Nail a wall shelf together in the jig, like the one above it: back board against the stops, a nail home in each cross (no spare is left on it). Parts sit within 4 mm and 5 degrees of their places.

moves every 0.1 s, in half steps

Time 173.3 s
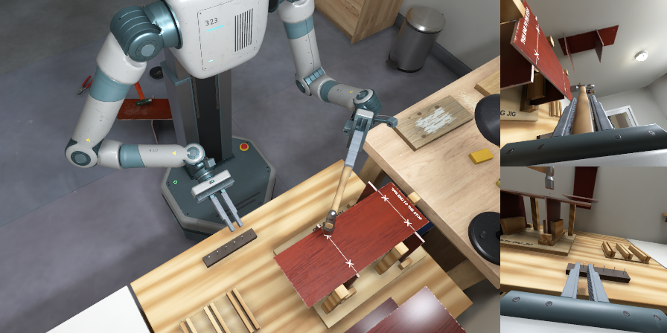C558 R498787370552527419416500445018e378762426 L572725390463491408495401511032e565776518

L512596494530500488500e527488513
L507560499512500497500e506496514
L491390514462500515500e469508472
L495460506494498504500e496502489
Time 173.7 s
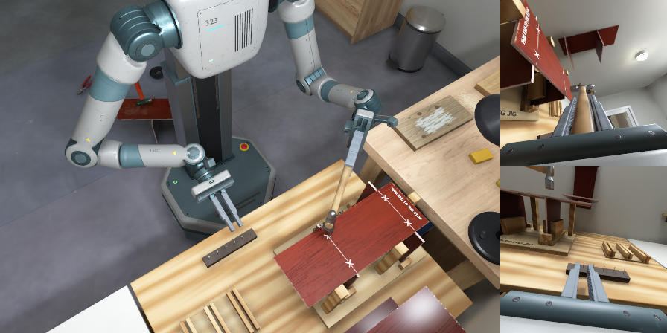C558 R498787370552527419416500445018e378762426 L572725390463492408495401511032e566776518

L511594496528500487500e524490514
L505560498512500497500e504498515
L491390514464500516500e468508474
L495458506495496506500e494500488
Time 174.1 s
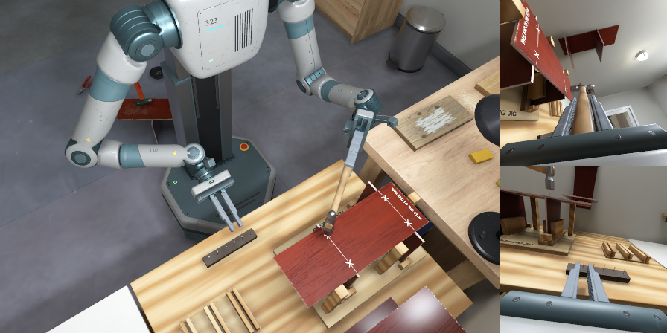C558 R498787369552527419416500445018e378761426 L572725389463492408495401511032e566776518

L511594496528500487500e524490514
L504560500512500497500e504500515
L491390514462500515500e471508473
L495458506493498505500e494502490
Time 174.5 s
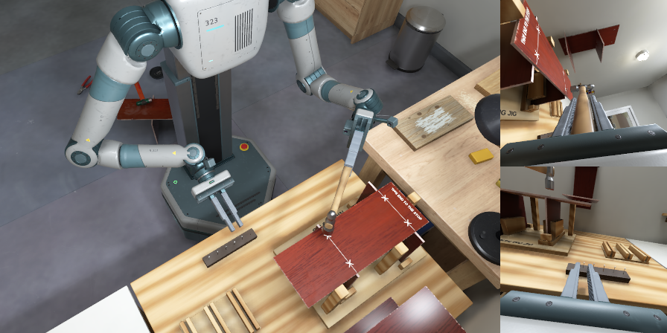C558 R498787369552527419416500445018e378762426 L572725389463492407495401511032e566776518

L511594496528500489500e524490514
L504562500512500497500e502498514
L489366514456500517500e465510463
L480300519448498521500e461510443
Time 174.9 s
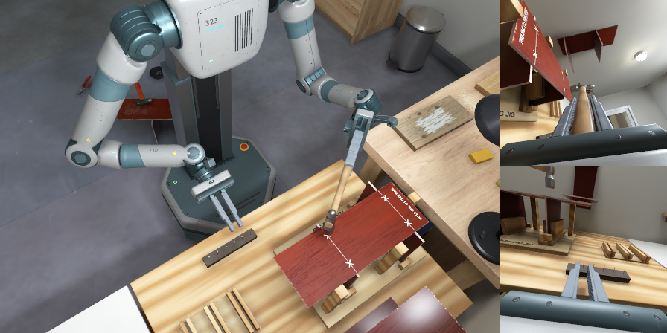C558 R498787369552527419416500445018e378762426 L572723390463489408495401513032e566776518

L483338516455498516500e470506452
L493444510480500510500e477506482
Le487502494
hold
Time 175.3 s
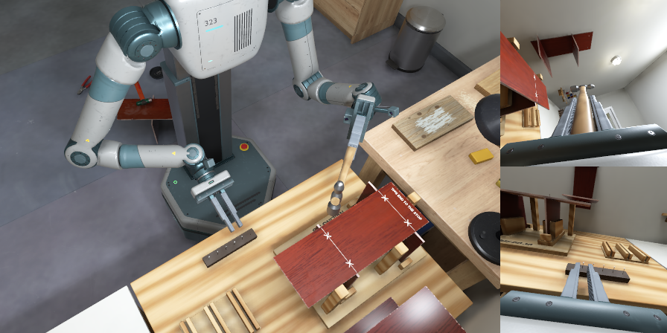C558 R498787369552527419416500445018e378761426 L570710391464476410500403525032e563777513

hold
L504500502
L509528500503500499500
L521658488540500486500e527494542
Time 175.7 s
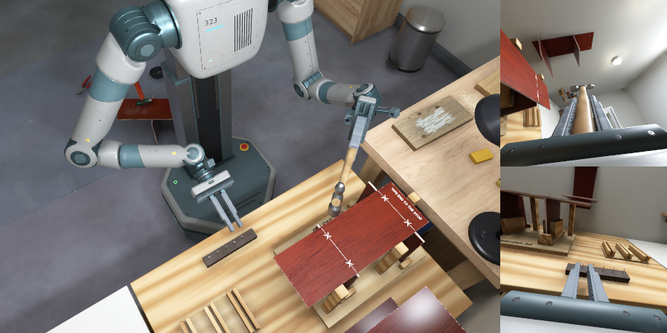C558 R498787369552527419416500445018e378761426 L571713391463478409500403523032e563776513

L530756483570500474500e546486557
L513612495529500490500e516496527
L491400514465500512500e472508475
L493460505496496505500e498502490
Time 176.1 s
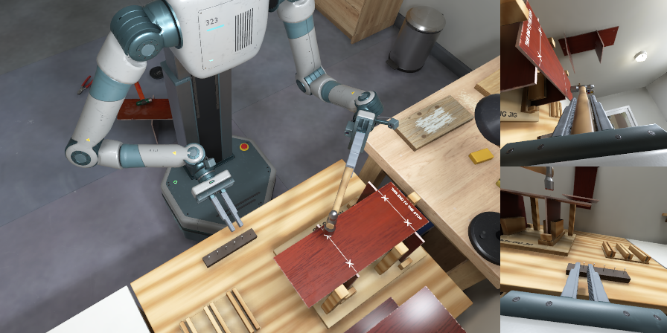C558 R498787369552527419416500445018e378761426 L573726389463491408496401512032e566776518

L509594495531498486500e529490514
L504558500513500495500e506498514
L491390514463500513500e471508473
L496460505496498505500e498500490
